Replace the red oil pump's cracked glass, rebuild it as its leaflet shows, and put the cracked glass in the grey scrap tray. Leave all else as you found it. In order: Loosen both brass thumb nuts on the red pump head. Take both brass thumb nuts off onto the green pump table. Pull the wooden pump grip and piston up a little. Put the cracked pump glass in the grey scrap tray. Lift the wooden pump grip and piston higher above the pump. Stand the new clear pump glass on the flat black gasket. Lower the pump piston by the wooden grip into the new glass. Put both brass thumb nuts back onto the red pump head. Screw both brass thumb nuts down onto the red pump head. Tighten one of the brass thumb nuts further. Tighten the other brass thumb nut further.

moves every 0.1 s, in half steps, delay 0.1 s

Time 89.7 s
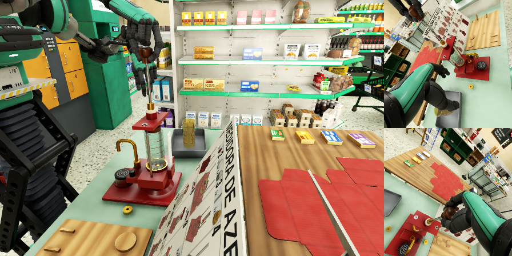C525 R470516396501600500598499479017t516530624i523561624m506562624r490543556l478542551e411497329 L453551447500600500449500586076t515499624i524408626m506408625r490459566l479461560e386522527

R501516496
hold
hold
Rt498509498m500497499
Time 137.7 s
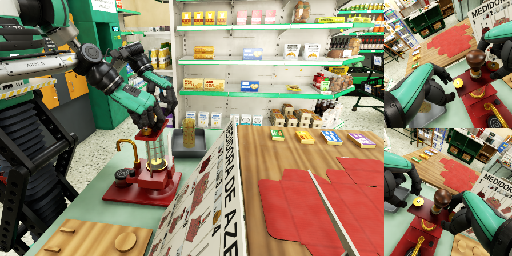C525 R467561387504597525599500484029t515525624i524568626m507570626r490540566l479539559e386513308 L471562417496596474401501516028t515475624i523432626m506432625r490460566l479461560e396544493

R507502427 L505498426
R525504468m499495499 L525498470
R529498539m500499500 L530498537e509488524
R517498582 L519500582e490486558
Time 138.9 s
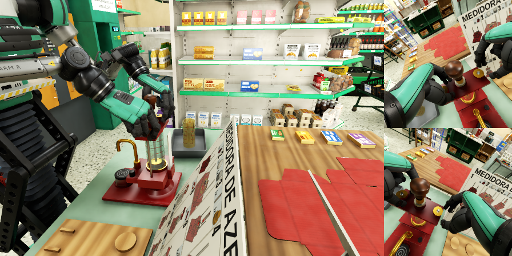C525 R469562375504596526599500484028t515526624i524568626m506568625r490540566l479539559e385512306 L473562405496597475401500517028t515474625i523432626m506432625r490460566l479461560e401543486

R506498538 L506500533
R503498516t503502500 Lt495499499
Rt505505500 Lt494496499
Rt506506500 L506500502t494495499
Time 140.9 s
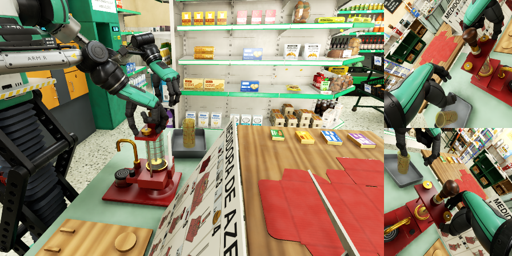C525 R469562383499600500595500532044t515517625i524576626m506576625r490540566l479539559e392508309 L476557431501600500421500561044t515483624i524424626m506424625r490460566l479461560e403532507

hold
R501500498501502498500
R501502498501506498500t500503500i500497500m500497500
R501502498t500509500i500491500m500491500
Rt500512500i500487500m500488500
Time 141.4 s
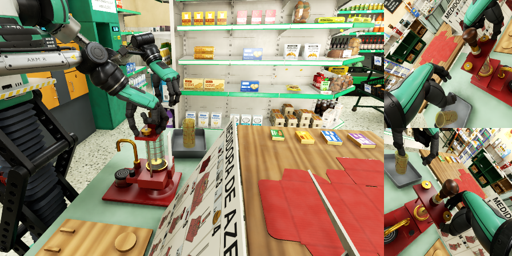C525 R469562383500600501596499529038t515520625i524573626m506573626r490540566l479539559e391508309 L476557431501600500421501561044t515483624i524424626m506424625r490460566l479461560e403532507

Rt500512500i500487500m500487500
Rt500512500i500493500m500489500
Rt500499499i500494499m500497499
Rt502520493i498492497m499491495r500500499l500500499
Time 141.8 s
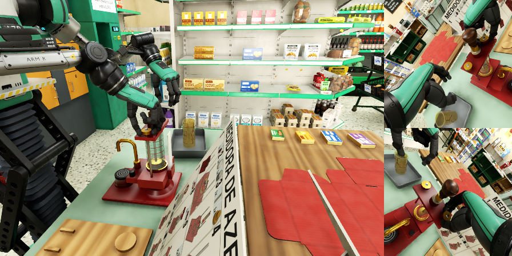C525 R469562383500600501596500529021t515526626i524561626m507563627r490540566l479539559e391508309 L476557431501600500421501561044t515483624i524424626m506424625r490460566l479461560e403532507

Rt504538483i497483493m499482490r500500497l500500497
Rt507551472i496478490m498476487l501500497
Ri496479490r500500497
R503500499498504499500t507550472i497477489m497475486r500500497l501501498
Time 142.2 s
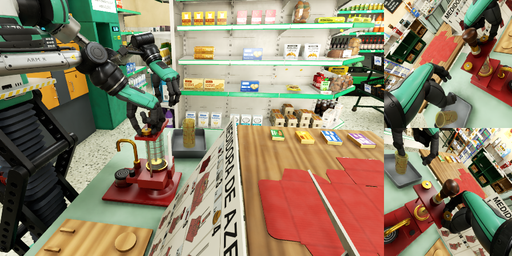C525 R469563383500600501595500530017t515528624i520559625m508562625r490540563l479539557e392508310 L476557431501600500421501561044t515483624i524424626m506424625r490460566l479461560e403532507

R503500497498518499500l501501498
R503500499500536500500t506549472i496479490r500500497l500500498
R503500497500550500500t506547474i496481491m498476487r500500497l500500498
R503500497500558500500t506546476i496482492l500500498
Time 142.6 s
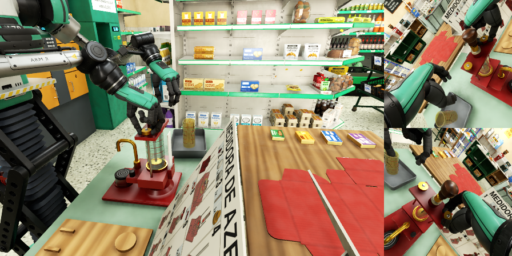C525 R469563383500600500600500509015t515529624i525556624m506562625r490540560l479540554e393510312 L476557431501600500421501561044t515483624i524424626m506424625r490460566l479461560e403532507

R503498497500560500500t506544478i496484493m499477488r500501497l500501498e523516533
R502500494500560500500t506543479i497484493
R504500495498560499500t506541480i494490495m500477488l500501499
R504498493498560499500t504537482i496493496m503478488r499501499l500501499
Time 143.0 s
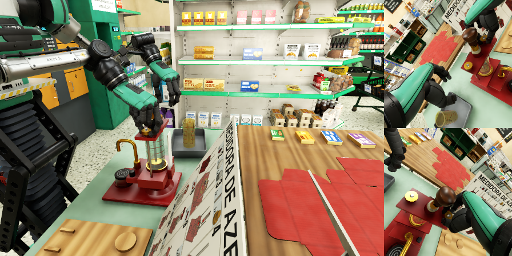C525 R469563383501600501595500467012t516531624i524554624m503563625r490541557l479541552e398514320 L476557431501600500421501561044t515483624i524424626m506424625r490460566l479461560e403532507

R502498492500556500500t503535483m502478489
R501500492499546502500t504535484m498479490r499501499l500501499e520506536
R501500492499528502500t505534484i498493497m498477488r500502499
hold
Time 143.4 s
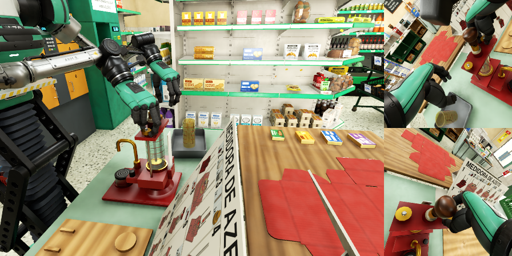C525 R469563383500600500580500440013t513531624i524553623m506565626r490542556l478542551e401516327 L476557431501600500421501561044t515483624i524424626m506424625r490460566l479461560e403532507

Rt506535484m499475488
Rt506536482i497492496m500475487
Rt504529488i498493497m500480491
Rt501510497i499498499m500493497
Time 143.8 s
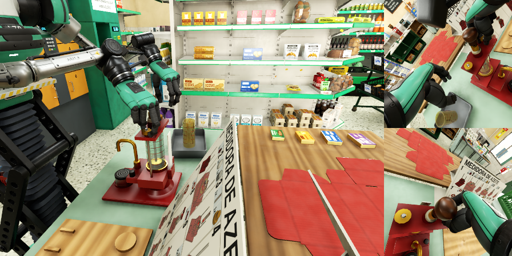C525 R469563383500600500580500440013t514531624i523554623m504564626r490543556l478542551e401516327 L476557431501600500421501561044t515483624i524424626m506424625r490460566l479461560e403532507

Rt499499500i501500500m501501500
Rt499499500i500501500m499502500
Rt499499500i500502500m500502500
Rt499499499i500503500m500502500
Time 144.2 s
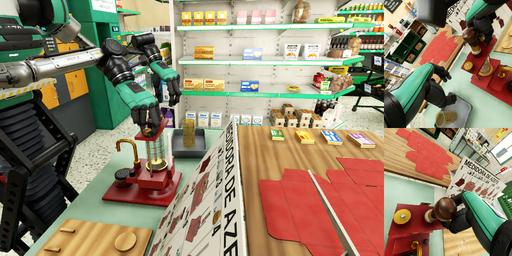C525 R469563383500600500580500439018t514528624i524555623m505566626r490543556l478542551e401516327 L476557431501600500421501561044t515483624i524424626m506424625r490460566l479461560e403532507

Rt500495500i501508501m500506500r500499501l500499501
Rt500490500i500518502m501512500r500499502
Rt501491500i499521501m501510500r500498506l501498505
Rt501495500i498512500m501507499r500499504l501499504
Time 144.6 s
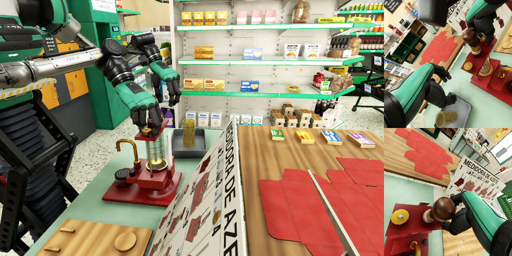C525 R469563382500600500579500439039t514520624i525572625m506576626r490542558l478541552e401516327 L476557431501600500421501561044t515483624i524424626m506424625r490460566l479461560e403532507

Rt501499500i499503500m501501499r500499507l501499506
Rm500497500r500499505
R499498502500498500500r500499504l500499504
R500498500500484500500
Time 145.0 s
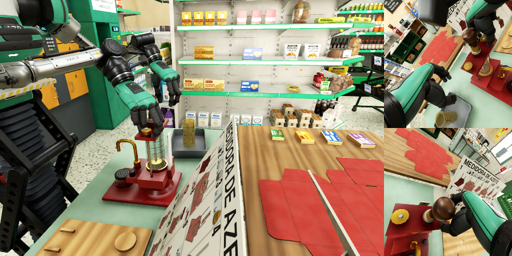C525 R469563382500600500580500440042t515519624i524575625m506576625r490540565l479539559e401516327 L476557431501600500421501561044t515483624i524424626m506424625r490460566l479461560e403532507

R498498499500464500500r500500501
R499500497500442500500
R498500499500428500500
R498500499501422498500e468472443
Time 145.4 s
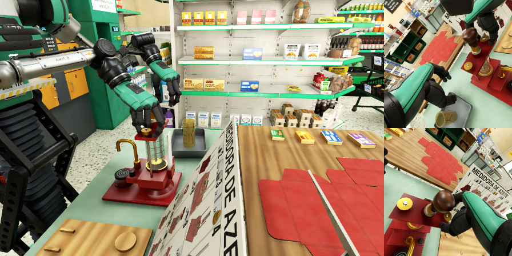C525 R469563382500600500596500472041t515519624i524575625m506575625r490540566l478539560e397514319 L476557431501600500421501561044t515483624i524424626m506424625r490460566l479461560e403532507

R497500501501422498500
R500498500500436500500
R500498500502452501500t500502500i500498500m500497500
R500500500502474501500t500508500i500492500m500491500
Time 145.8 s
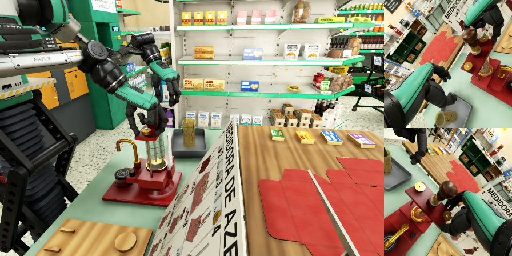C525 R469562382500600499598500518040t515519624i524574625m506574625r490540566l478539560e392509311 L476557431501600500421501561044t515483624i524424626m506424625r490460566l479461560e403532507

R500500500t500511500i500489500m500488500
Rt500511500i500489500m500488500
Rt500498500i500489500m500494500
Ri500495500m500494500
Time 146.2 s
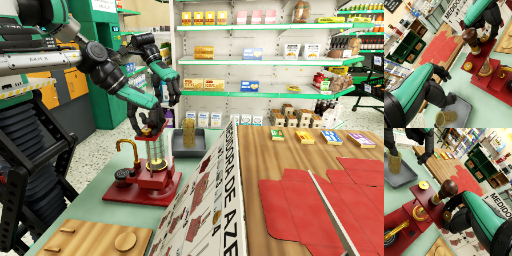C525 R469562382500600500598500522022t515525625i524561625m506563626r490540566l478539560e392509310 L476557431501600500421501561044t515483624i524424626m506424625r490460566l479461560e403532507

Rt500501499m500498499
Rt501522494i498493497m500490495r500500499l501500499
R498500499500502500500t504540485i497485493m499483491r500500497l501500497
R498500499500516500500t505546478i497481490m499479488
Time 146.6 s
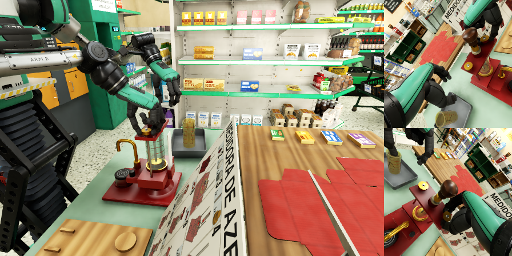C525 R469563382500600500598500521018t516527624i523559625m506560625r490540565l479539559e392509310 L476557431501600500421500561044t515483624i524424626m506424625r490460566l479461560e403532507

R500500500500532500500i497480491m499478488r500500497l501500497
R502498501500546500500t505544478m500477487r500500497l501500497
R503498497500552500500t508547474i493482492m500473485
R504498495500556500500i493489494m500471483r500500497l500500498e522514530
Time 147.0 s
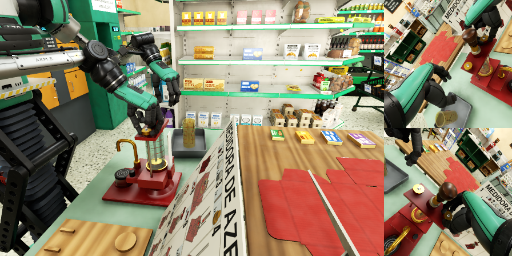C525 R469563383500600501600500493013t511529624i527550622m505563626r490540561l480539555e394512315 L476557431501600500421501561044t515483624i524424626m506424625r490460566l479461560e403532507

R504500495500556500500t511545476i494491495m499472484r500500497l500500498
R504500495498556499500t512541479i495491495m499475487
R503500490497556501500t513538482i497492496m499476488r500501498l500501498
R501500490499552502500t514537483i497494497m499476488
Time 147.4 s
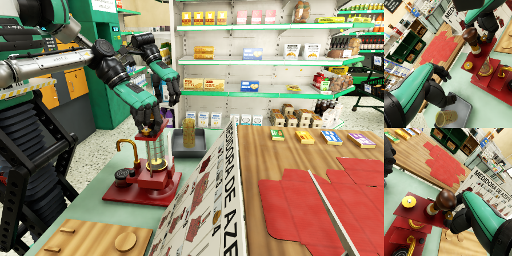C525 R469563384501600500590499456013t510530623i523552622m503564626r491540558l479539553e399516323 L476557431501600500421501561044t515483624i524424626m506424625r490460566l479461560e403532507

R499500489500542500500t512536484i498493497m502473486r499501498
R499500489500526500500t509537483i498491496m503472485r499501499l500501499e510500516
hold
R497500491
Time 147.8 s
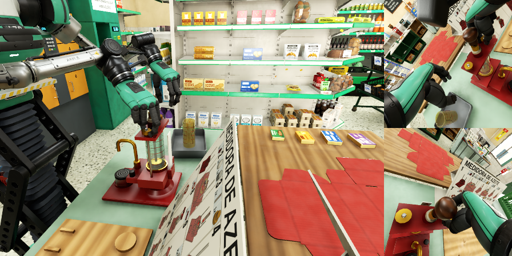C525 R470562384501600500580500440013t513530624i523552623m506564626r490541557l478541551e401516327 L476557431501600500421501561044t515483624i524424626m506424625r490460566l479461560e403532507

Rt509536483i498492496m499473485r500502499l500501499
Rt507527490i498494498m500479490r500501499l500501500
Rt502510497i499498499m500492497
Rt500499500i500501500m499500500r500499501l500499501
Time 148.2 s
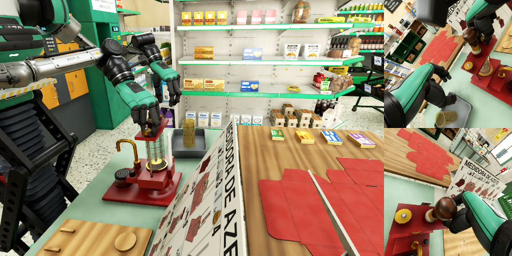C525 R469562383501600500580499440014t513530624i523553623m507565627r490542556l478542551e401516327 L476557431501600500421501561044t515483624i524424626m506424625r490460566l479461560e403532507

Rt500499500m499501500
Rt500498500i500502500m499501500
Rt501498500i500502500m500502500
Rt501495500i500508501m500505500r500499501l501500501
Rt501491500i500518501m500510498r500498503
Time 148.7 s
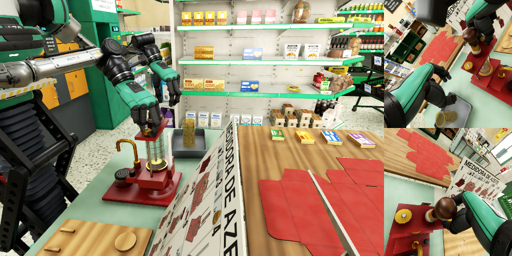C525 R469562384501600500580500440019t513527624i524555623m505568627r490541557l478541552e401516327 L476557431501600500421501561044t515483624i524424626m506424625r490460566l479461560e403532507

Rt501492500i500523501m501511498r500499506l501499505
Ri499516501m501505499
Rt501499500i500505501m501499500r500500503l500499503
Ri500498501r500500502l500500502
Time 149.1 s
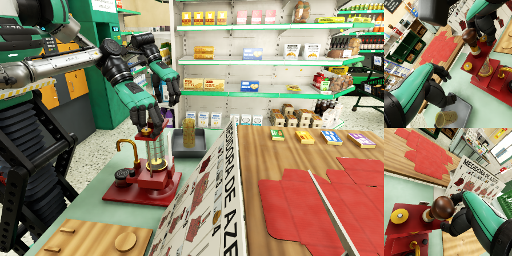C525 R469563382501600500579500439043t514519624i524577625m506577625r490540563l479540556e401516326 L476557431501600500421500561044t515483624i524424626m506424625r490460566l479461560e403532507

R501500503500498500500m500498500r500500502l500500502
R500500500500486500500r500500502
R501500498500468500500r500500502l500500502
R499498497500448500500
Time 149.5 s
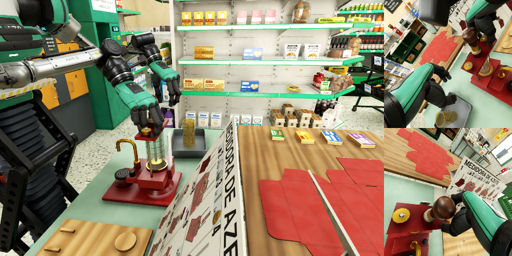C525 R469563382500600500583500445040t515519624i524574625m507575625r490540565l478539558e400516324 L476557431501600500421501561044t515483624i524424626m506424625r490460566l479461560e403532507

R498498499500434500500
R497500501500426500500
R499500502500424500500e472472451
R499498502500424500500
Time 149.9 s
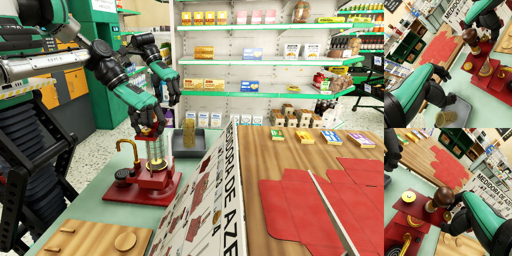C525 R469563382500600500599500489040t515519624i524574625m507575625r490540566l478539560e394512314 L476557431501600500421501561044t515483624i524424626m506424625r490460566l479461560e403532507

R497498501502428501500t500500501
R498500499503442499500
R501500498503458499500t500502500i500497500m500498500
R500500500500478500500t500507500i500491500m500492500
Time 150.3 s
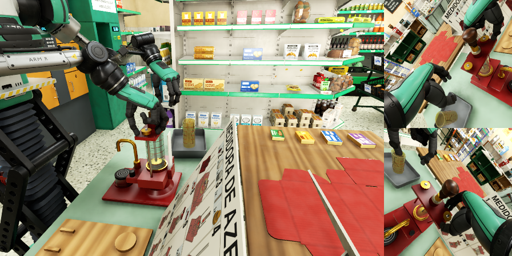C525 R469562383501600500594500534040t515519625i524574625m507575625r490540566l478539560e391508309 L476557431501600500421501561044t515483624i524424626m506424625r490460566l479461560e403532507

R500500500500492500500t500512500i500488500m500488500
Rt500511500i500487500m500488500
R500500500t500499500i500494500m500490500
Ri500495500m500495500
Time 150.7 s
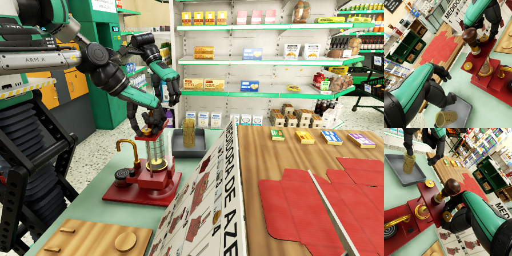C525 R469562382500600500592500540022t515525625i524561626m507563625r490540566l478539560e391507309 L476557431501600500421501561044t515483624i524424626m506424625r490460566l479461560e403532507

R502502501500504500500t501513497i499495498m499496498r500500499
R500502500500516500500t503534488i498487495m499489494r500500497l501500498
R498500499500532500500t505543482i497484493m499485492
R500500500500544500500t506544479i496482492m499482490r500500497l501501497e510510514
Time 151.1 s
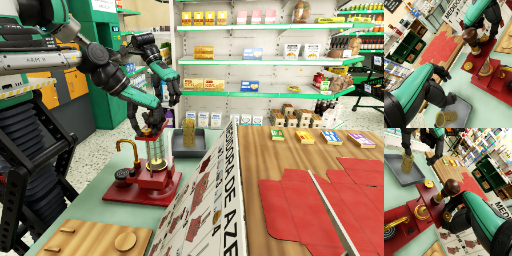C525 R469563383500600500594500533018t514527624i524558625m506561625r490540564l479539559e391508310 L476557431501600500421501561044t515483624i524424626m506424625r490460566l479461560e403532507

R503500499500552500500t507544478i496481491m498479489r500500497
R504498499500556500500t509544478i496480491m498478488r500500497l501500498
R503498499500556500500t512548473i496479489m496475486r500500497l500500498
R503498499500554500500t513547474i494482491r500500497l500500498
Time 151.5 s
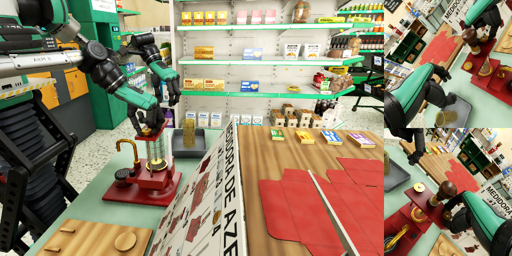C525 R469563383500600500600500497016t509529624i525556624m510563625r490540561l479540556e394512315 L476557431501600500421501561044t515483624i524424626m506424625r490460566l479461560e403532507

R501498496500556500500t516544477i496485493m497476487l500500498e524514535
R502498492500558500500t519543479m498476487r500501497l500501498
R499498489497556501500t521543479l500501498
R499498491499550502500t521542479i498488494l500501498
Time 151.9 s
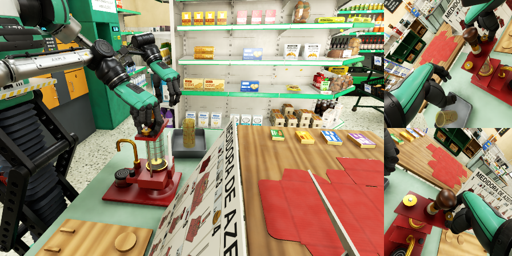C525 R469563383501600501592500460015t504529623i523554624m508564625r490540558l479541553e399515322 L476557431501600500421501561044t515483624i524424626m506424625r490460566l479461560e403532507

R500498494499542502500t522540481i497489495m495478489r500501499
R498498493499526502500t524537483i497491496l500501499
Rt525536483i498491496m497476487r499502499
Rt524537483i498488495m507481491
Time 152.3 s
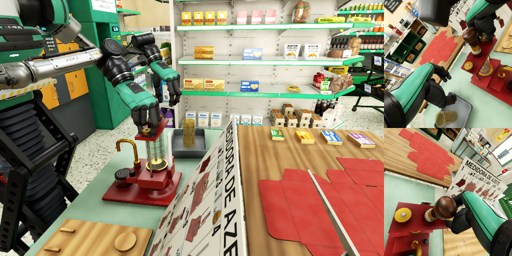C525 R469563383500600501580500440014t506530623i523556624m499562625r490541556l478542551e401517327 L476557431501600500421501561044t515483624i524424626m506424625r490460566l479461560e403532507

Rt522539481i497485493m504479489
Rt516530488i496488495m498482491
R503500497t505511498i498496499m501494498
Rt499499500i499501500m504502501
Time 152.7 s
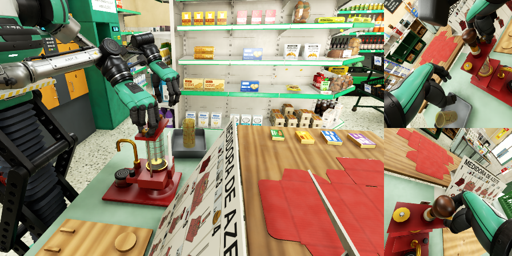C525 R469563383500600500580500440015t509530623i525557625m502563625r490542556l478542551e401517326 L476557431501600500421501561044t515483624i524424626m506424625r490460566l479461560e403532507

Rt499499500i499501500m501502501
Rt500499500i499502500m501502500
Rt501499500i499503500m501502500
Rt503496500i500508500m501505500r500499501l500499501
